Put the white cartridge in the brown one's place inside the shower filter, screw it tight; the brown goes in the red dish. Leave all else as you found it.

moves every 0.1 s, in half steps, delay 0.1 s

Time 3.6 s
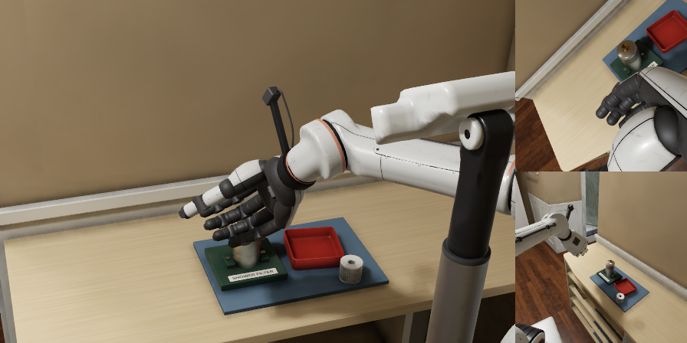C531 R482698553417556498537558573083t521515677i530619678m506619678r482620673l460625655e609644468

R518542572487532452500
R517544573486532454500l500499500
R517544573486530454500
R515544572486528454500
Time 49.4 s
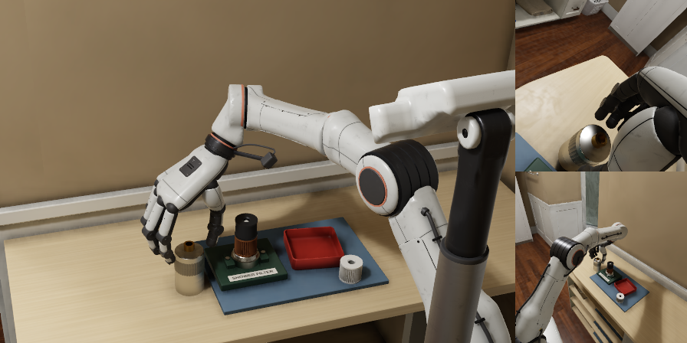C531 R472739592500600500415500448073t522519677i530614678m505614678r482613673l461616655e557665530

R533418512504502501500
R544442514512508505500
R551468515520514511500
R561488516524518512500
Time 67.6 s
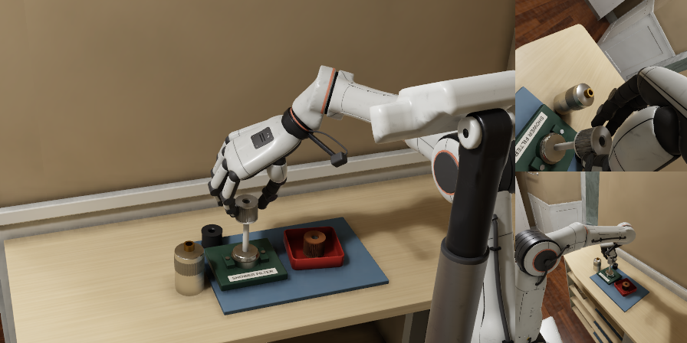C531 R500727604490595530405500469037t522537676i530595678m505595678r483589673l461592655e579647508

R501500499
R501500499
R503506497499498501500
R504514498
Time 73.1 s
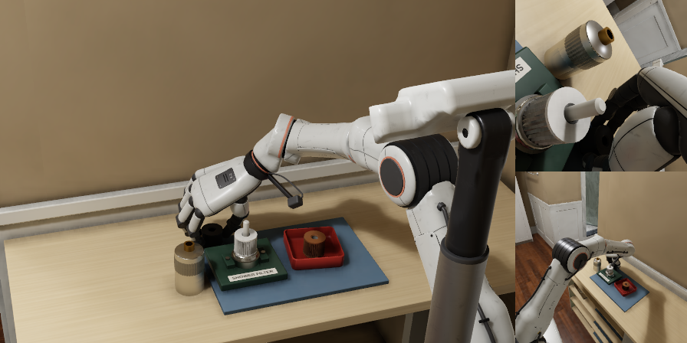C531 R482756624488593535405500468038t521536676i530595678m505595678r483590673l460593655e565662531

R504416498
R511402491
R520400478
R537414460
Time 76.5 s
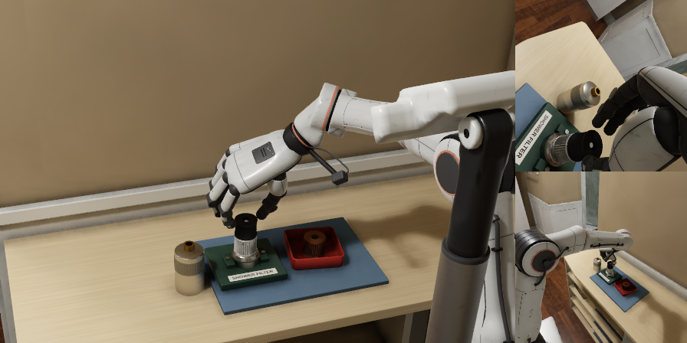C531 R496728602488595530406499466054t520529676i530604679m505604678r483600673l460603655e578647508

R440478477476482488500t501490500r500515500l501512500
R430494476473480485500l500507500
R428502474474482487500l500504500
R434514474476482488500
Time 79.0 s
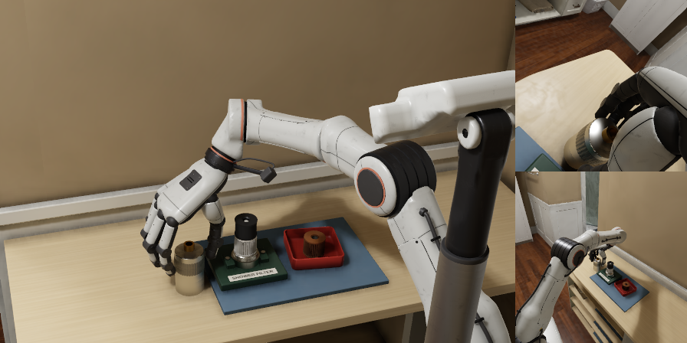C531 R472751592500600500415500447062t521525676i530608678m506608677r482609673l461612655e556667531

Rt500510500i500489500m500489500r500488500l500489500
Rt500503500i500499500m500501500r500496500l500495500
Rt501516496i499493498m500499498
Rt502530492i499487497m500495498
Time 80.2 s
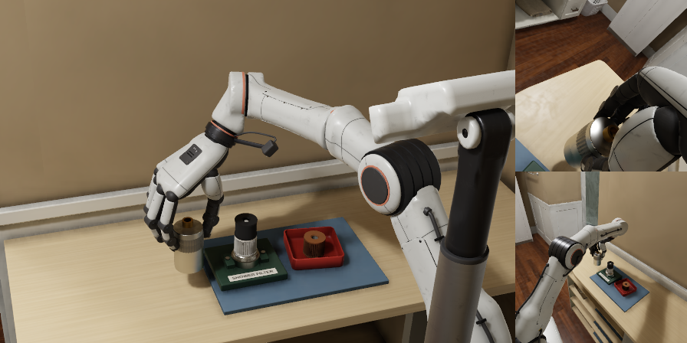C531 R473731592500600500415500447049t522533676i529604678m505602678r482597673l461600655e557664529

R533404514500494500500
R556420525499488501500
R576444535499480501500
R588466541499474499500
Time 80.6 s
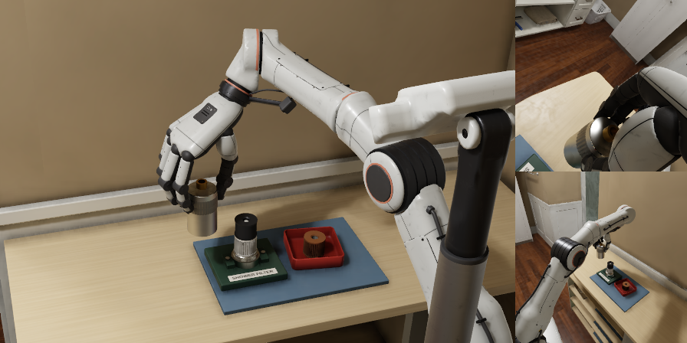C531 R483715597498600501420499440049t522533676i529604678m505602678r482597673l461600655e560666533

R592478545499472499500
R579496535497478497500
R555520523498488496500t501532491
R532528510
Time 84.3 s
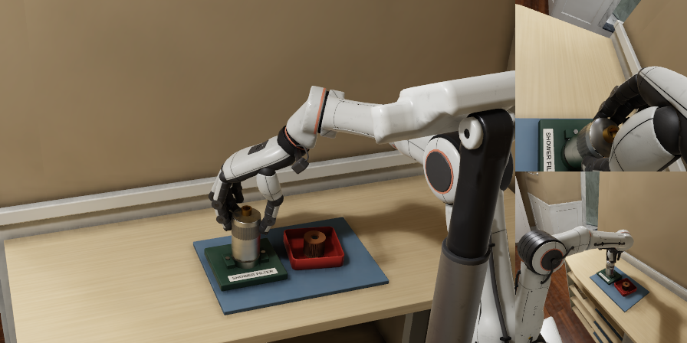C531 R500739605500600499407500536049t520532676i529603678m505602677r482597673l461600655e577647509

R500502497501556499500
R500502497501550499500
R500502497501546499500
R500502497501542499500
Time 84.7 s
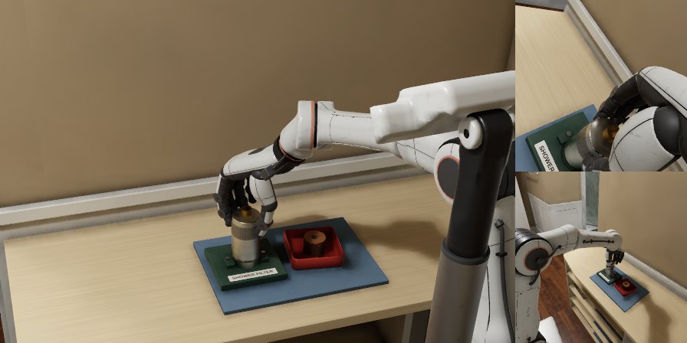C531 R499739604500600500427500569049t520533676i529603678m505602677r482597673l461600655e579645501

R499502499501542499500
R499502499500542500500
R500502497500544500500
R499502499501544499500
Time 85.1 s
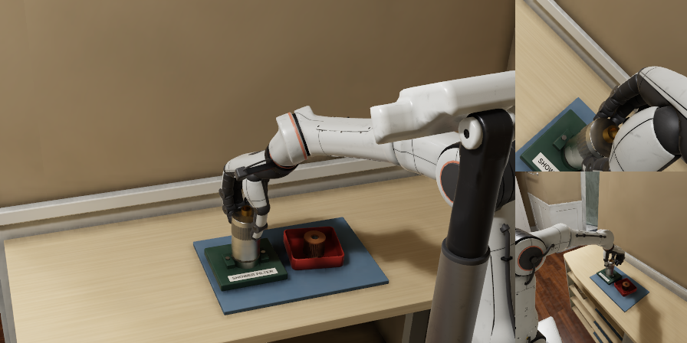C531 R499739605499600500453500588049t520533676i529603678m505602678r482597673l461600655e578644498

R499502499500544497500
R500502500500546497500t505532491m502488496
R500502500499552499500
R500502500499566499500
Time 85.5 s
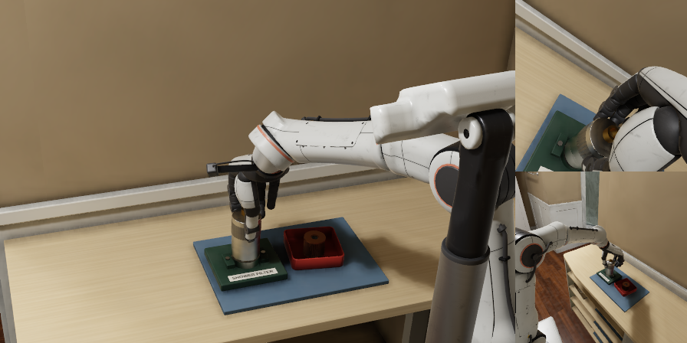C531 R499739605499600500486500599049t520533676i530603678m506602677r482597673l461600655e575645499

R500502500500578497500
R500502500500586497500
R501500501500590497500
R501500501500592497500
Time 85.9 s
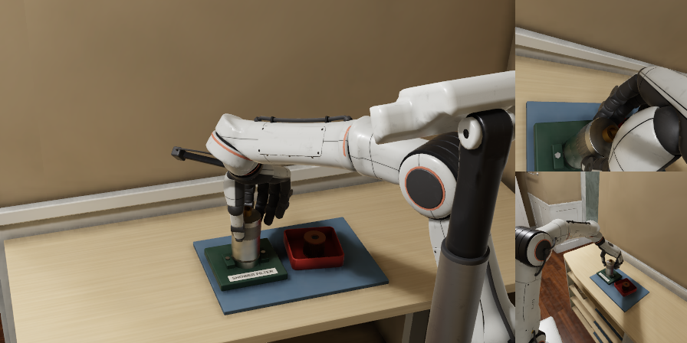C531 R499739605499600500547500588049t521532676i530603678m506602677r482597673l461600655e563650506

R501500501499590499500
R503500503499588499500
R504500501499580499500
R504500501499574499500
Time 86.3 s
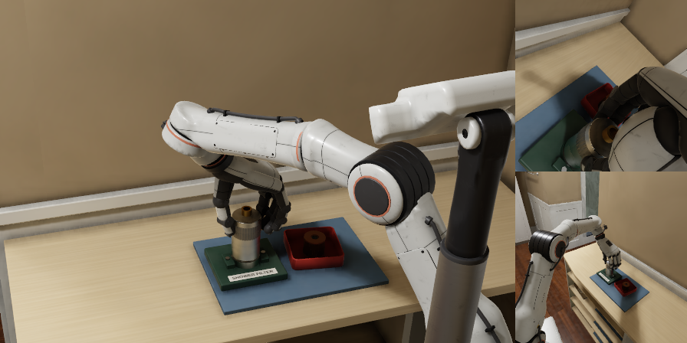C531 R499739605499600501593500537049t522532676i530603678m506602677r482597673l461600655e549662518

R506500500499570499500
R506500500499546499500
hold
R504500498500504500500
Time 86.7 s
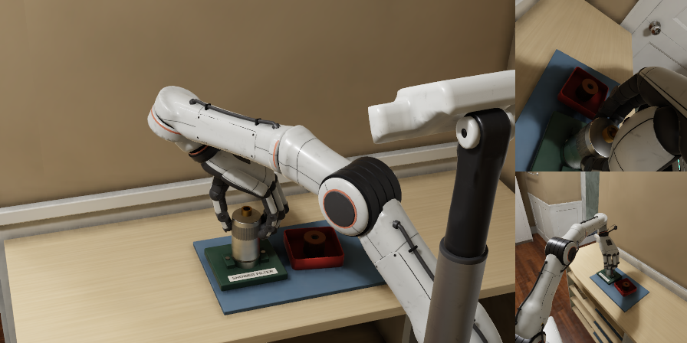C531 R499739605500600500599500510049t522532676i530603678m506602677r482597673l461600655e542672526

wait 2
Rt502528493i499483497m500490498
R504502498500502500500t501512498i500493499m500496499
R504502498500498500500t500499500i500501500m500501500
R504502498499488499500t500499500r500501500l500501500
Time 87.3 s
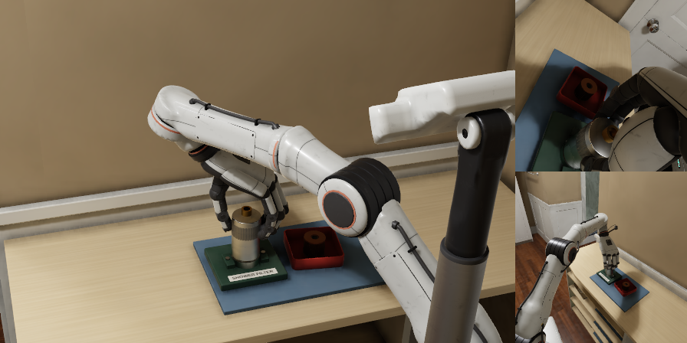C531 R499739606500600501599500510051t522531676i530603678m506602677r482597673l461600655e542672526

R501500499499464499500t500499500i500502500m500502500r500503500l500503500
R501500499500440500500t500499500i500502500m500503500r500504500l500504500
R501496496501426501500t500496500i500505500m500505500r500505500l500506500
R501496496500418503500t499493500i500505500m500506500r500511500l500511500
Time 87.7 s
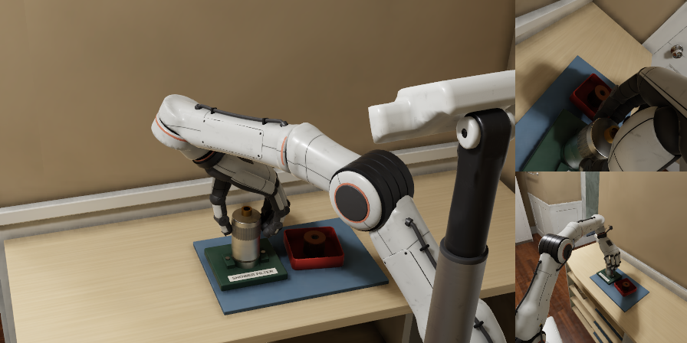C531 R499739606501600499588500547058t522528677i530607678m506606677r482602673l461604655e549662518

R500494497500414503500i500503500m500503500
R501494496503412503500t499498500
R501496496503410503500
R503496497501410501500t500501500
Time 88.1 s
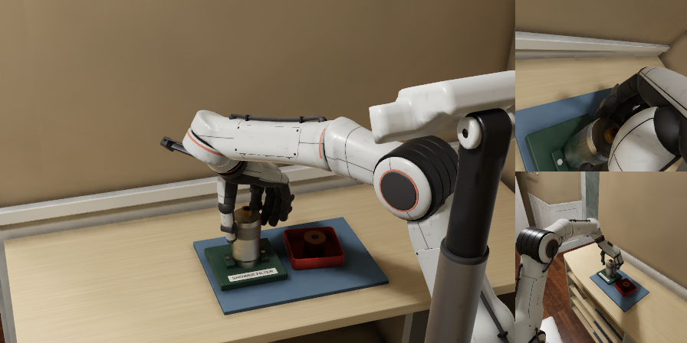C531 R499739605501600499532501595065t521523677i530610678m506609678r482611673l461613655e563650506

R503494497500418503500
R504494496502424504500
R503494497502432504500
R504496498502446504500
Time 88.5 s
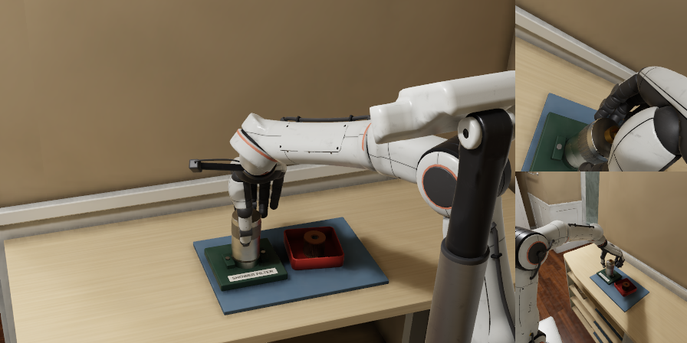C531 R499739605501600499483501599065t521523677i530610678m506609678r482611673l461613655e574645500

R504496498502456504500
R504496498500458503500
R504496498500456503500
R504496501500456503500
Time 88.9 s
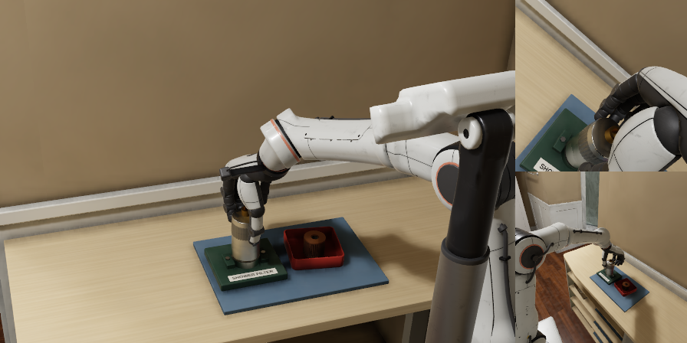C531 R499739604501600500451501587065t521523677i530610678m506609678r482611673l461613655e578644499

R504496501500458503500
R503496500500458503500
R503496500500458503500
R503496500499458501500
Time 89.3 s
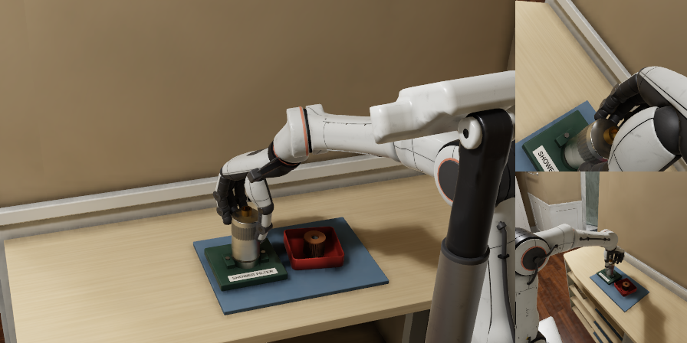C531 R499739605501600501426500567065t521523677i530610678m506609678r482611673l461613655e578645502

R504498498499452501500
R503496500500446503500
R503498500499444501500
R503498500499442501500
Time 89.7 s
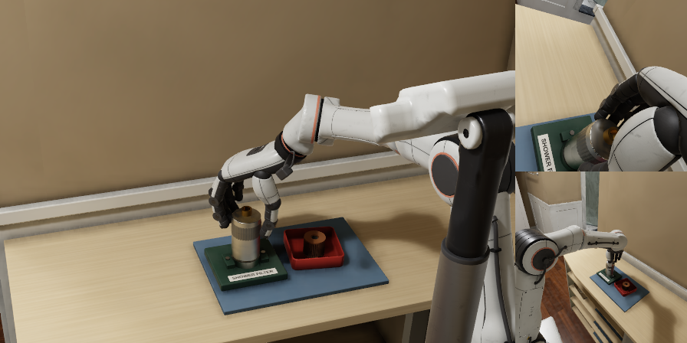C531 R499739605501600501406500534065t521523677i530610678m506609678r482611673l461613655e577647509

R504498498497434503500
R506496500496424502500
R504498501497418500500
R504500501497418500500
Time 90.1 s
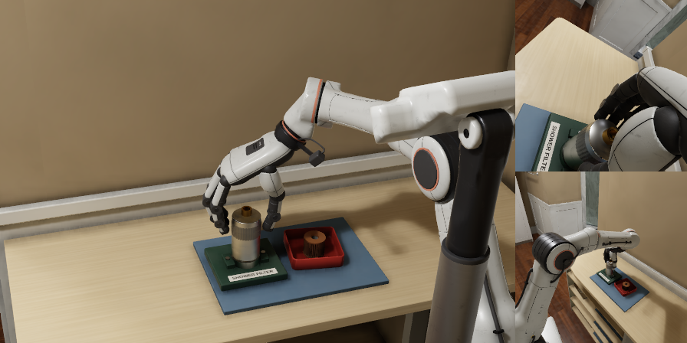C531 R499739605500600501402500480065t521523677i530610678m506609678r482611673l461613655e572655524

R506498500497418500500
R504498501497422500500
R503498500497426497500
R501500499497434497500
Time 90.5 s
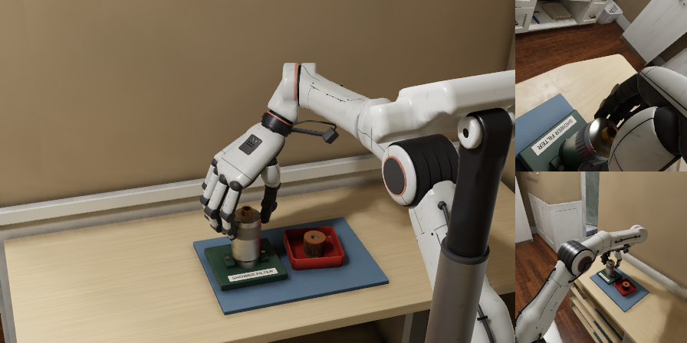C531 R500739605499600501430500428065t521523677i530610678m506609678r482611673l461613655e564669539

R501500499497460497500
R501500499497486497500
hold
hold
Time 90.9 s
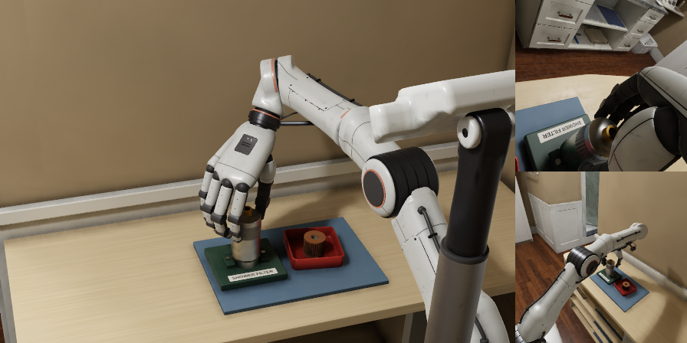C531 R500739605499600500445500417065t521523677i530610678m506609678r482611673l461613655e560676543

hold
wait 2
R504498498
hold
R504496498
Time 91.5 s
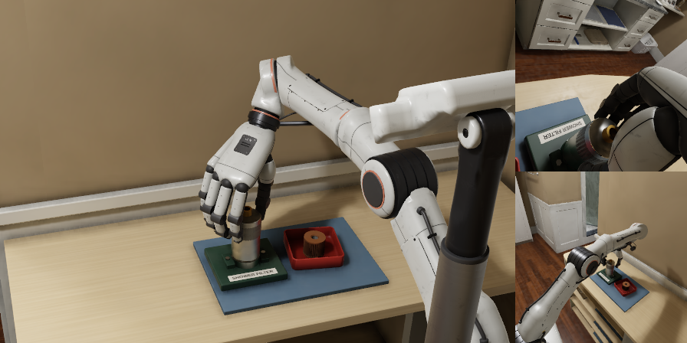C531 R500739605500600500444500417065t521523677i530610678m506609678r482611673l461613655e560676543

hold
hold
Rt500506500i500495500m500495500r500494500l500496500
R500498497500504500500t500510500i500489500m500490500r500489500l500490500
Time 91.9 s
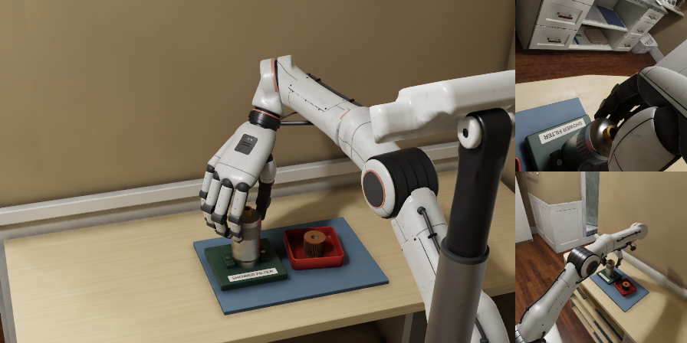C531 R500739605500600500444500417062t521525677i530608678m506608678r482609673l461612655e560676543

R500498497500506500500t500508499i500496500m500499500r500494500l500494500
R501498499500512500500t500499500i500501500m500499500l500501500
R501498499500530500500t501509498i499495499m500498499r500496500l500498500
R501498496501548501500t502523496i499486498m500492499l500494500
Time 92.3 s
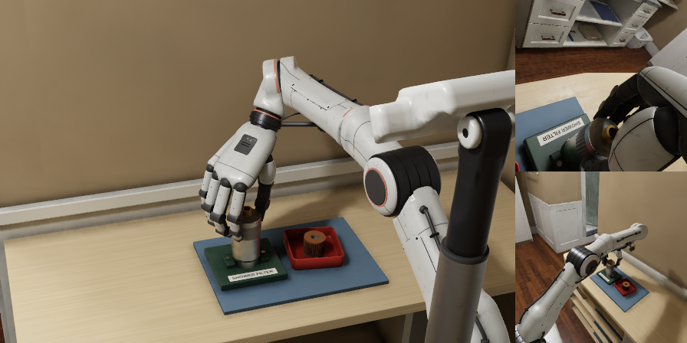C531 R500739605501600499434500425053t521530676i530604678m506603677r482602673l461607655e562673541

R503496494501564501500t503535491i499480496m500490498
R501496496501578501500
R501496496501586501500t504535491i499480496m500490498r500498500l500497500
R500496494503588503500t504532492i499481496m500491498
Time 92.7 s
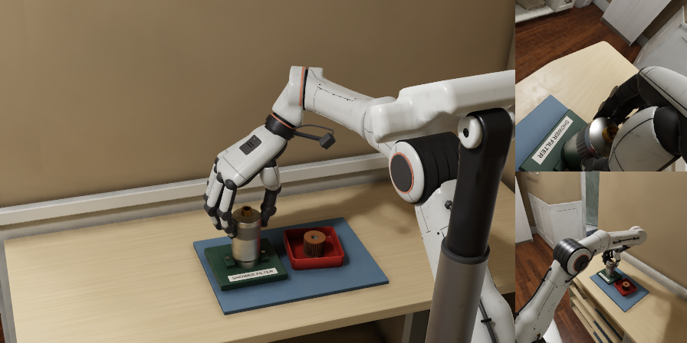C531 R500739605501600499402501478049t521532676i530603678m505601678r482597673l461600655e570658528

R498496496504588501500t503528493i499483497m501492498
R498498496504580501500t503524494i500485497m501493498
R498498496504574501500t503521495i500487497m501494498
R498498496503564500500t502519496i500489498m500495499
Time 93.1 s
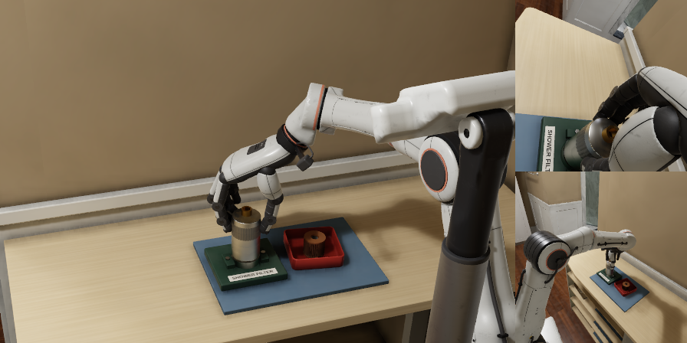C531 R500739605500600499405500530049t521531676i530602678m506601678r482596673l461599655e576648511

R498498496503556500500t502518496
R498498496503550500500i499490498
R498498496503548500500
R500498497501546499500t503518497
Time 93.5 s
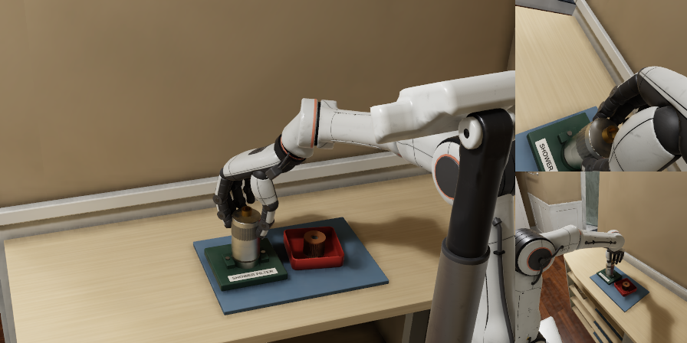C531 R499739605499600499424500565050t520531676i530602678m505601678r482596673l461599655e578645503

R500498497501544499500
R499498499501542499500t504519496i499489498
R497498497501542499500
R497498497501542499500
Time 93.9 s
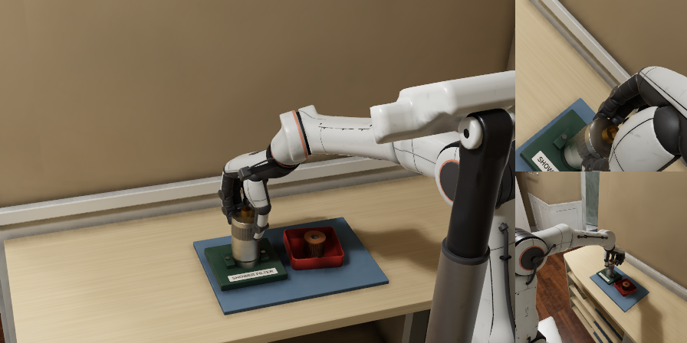C531 R499739605499600499452500588050t520531676i529602678m505601678r482596673l461599655e578644499

R499498499501544499500
R499498499500550497500
R499498499500554497500
R499498499501556499500
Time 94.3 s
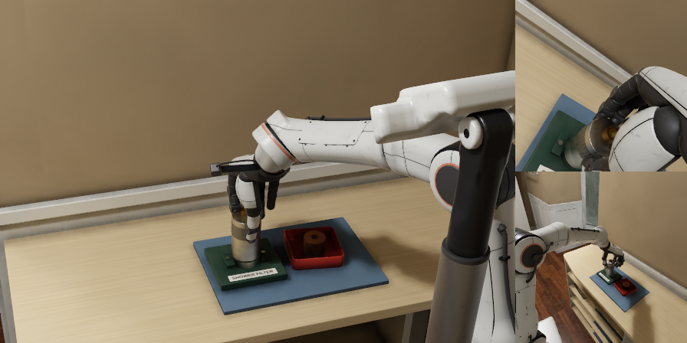C531 R499739605499600499484501599050t521531676i529603678m505601678r482596673l461599655e575645499

R499498499501568499500
R500498500500584497500
R499498501500592497500t502518497i500489498
R499498501500592497500
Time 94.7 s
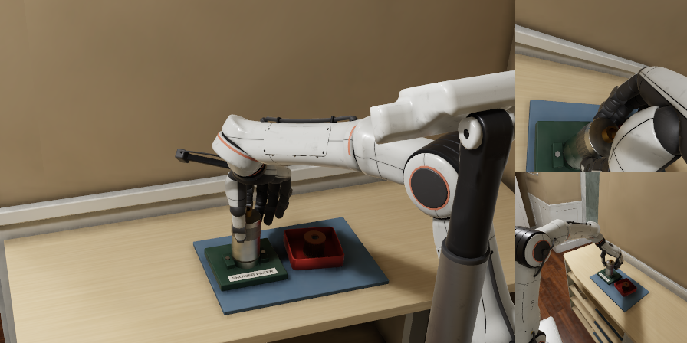C531 R499739605499600500541500591050t521531676i530603678m505601678r482596673l461599655e565649505

R500498500498590496500
R501498501498590496500t503517496
R503498500499586499500t503516497i499490498
R503498500499576499500t503515497
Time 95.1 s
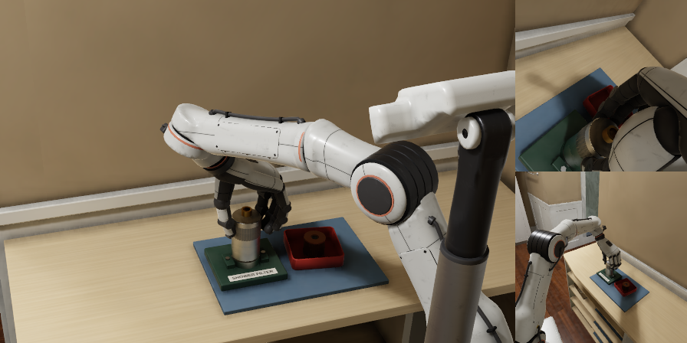C531 R499739605499600501589500546050t521531677i530603678m505602678r482596673l461599655e549661517

R503498500499570499500
R503498500499552499500t501516497
R501498499500526500500
hold
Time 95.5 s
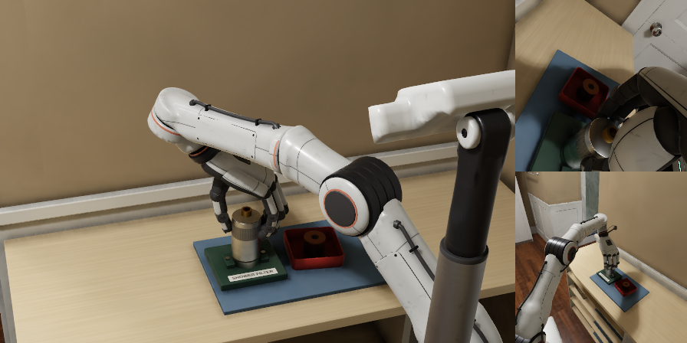C531 R499739606500600501600500510050t521531677i530603678m505602678r482596673l461599655e542672526

hold
Rt502512498i500492499m500496499
R503498497500502500500t500504500i500497500m500499500
R503498497500498500500t500499500i500501500m500501500r500501500l500501500
R501498499499488501500t500499500i500501500m500501500r500502500l500502500
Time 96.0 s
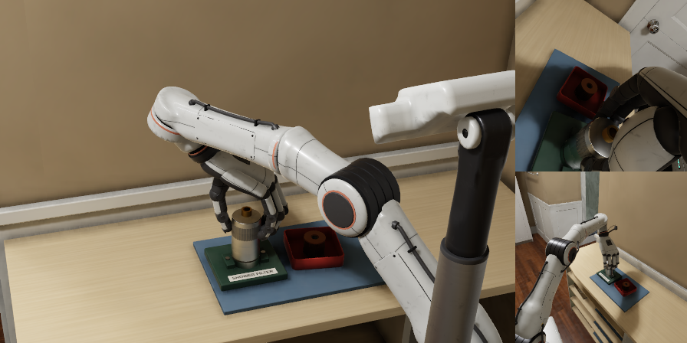C531 R499739605500600501600500509051t521530677i530604679m505602678r482596673l461599655e542672526

R501498499500464500500t500498500i500502500m500502500r500503500l500503500
R501498499500440500500t500498500i500502500m500502500r500503500l500503500
R501496496500426500500t500494500i500505500m500506500r500507500l500507500
R503494497501422501500t500494500m500506500r500511500l500512500
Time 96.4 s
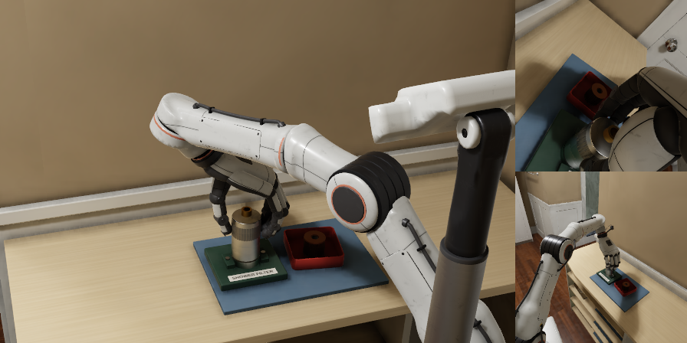C531 R499739605500600500591500541057t521528677i530607679m505605678r482600673l461602655e549662518

R501496499501418501500t500496500
R500496497500416503500m501501500
R501496496500410503500
R504494496503412503500
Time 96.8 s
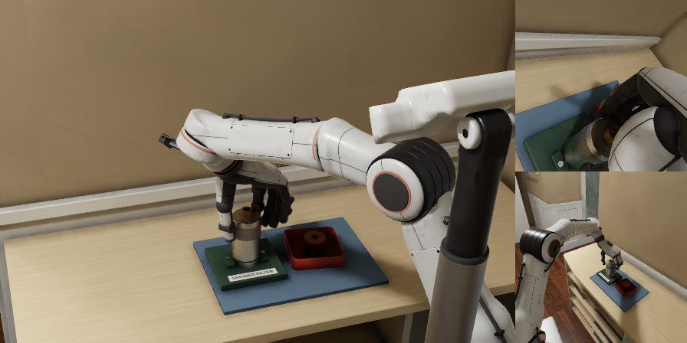C531 R498739605501600499550501587066t521523677i530610679m506610679r482610673l461613655e563650506

R504496496503416503500
R503496497500424503500
R503496497500432503500
R504496498502444504500
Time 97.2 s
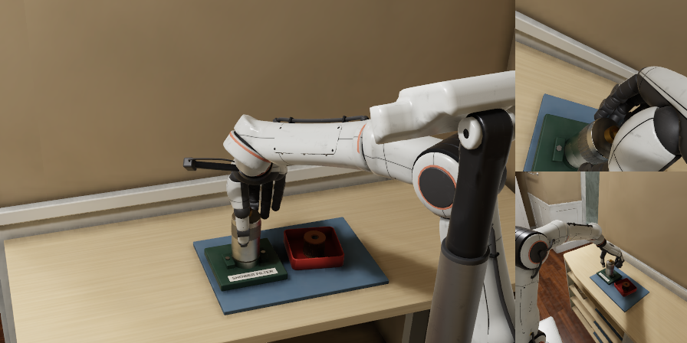C531 R498739605501600499491501600066t521523677i530610679m506610679r482610673l461614655e574645500

R506496500502452504500
R504496501500456503500
R506498500500456503500
R504496498500456503500
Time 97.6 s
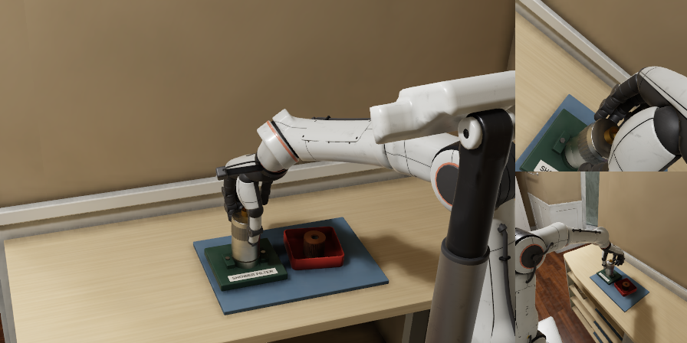C531 R498739605501600500455501589066t521523677i530610679m506610679r482610673l461614655e578644499

R504496501500458503500
R504496501500458503500
R504498501499458501500
R504498498499456501500
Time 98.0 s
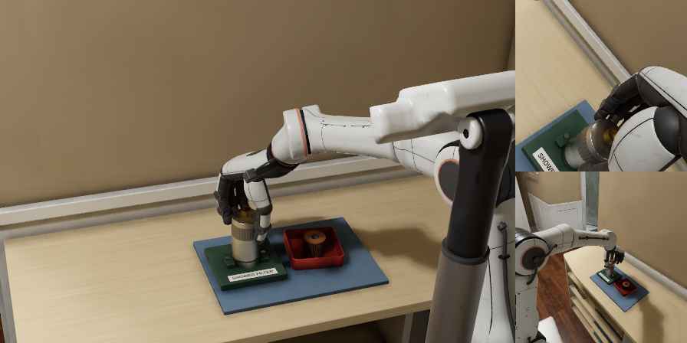C531 R499739605501600500426500567066t521523677i530610679m506610679r482610673l461614655e578645502

R503498500499452501500
R503496500500448503500
R503498500500446503500
R506498500499442501500
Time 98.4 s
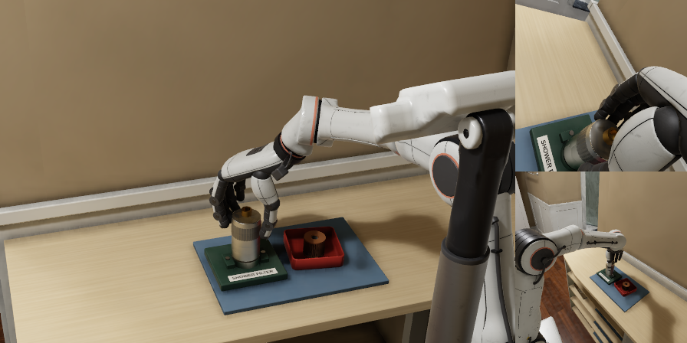C531 R499739605500600501406500534066t521523677i530610679m506610679r482610673l461614655e577647509

R506498500497432500500
R504498501497424500500
R504498501497418500500
R504500501497416500500
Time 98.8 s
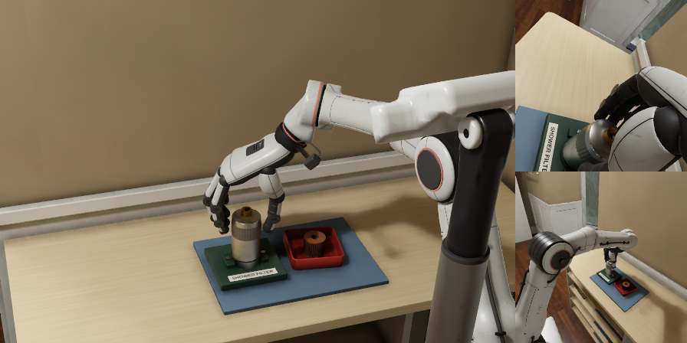C531 R499739605500600502401501488066t521523677i530610679m506610679r482610673l461614655e572655523

R504500501497416500500
R503500500496422499500
R503498500496428499500
R503500500496436499500
